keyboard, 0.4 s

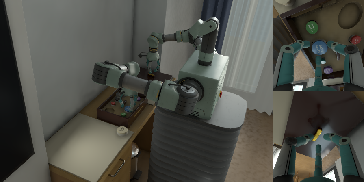R 156 915 1778, 0 100 0, 42 0 91, 32, tips 0 -24 147, 21 12 146, -20 12 147. L 2 908 1300, -1 100 -1, -97 -1 22, 53, tips 0 35 146, 30 -17 146, -29 -17 146. Base. Camera 985, 3 52 85, 100 -5 0

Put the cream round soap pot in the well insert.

L> a1 r22 s78 i1 q6
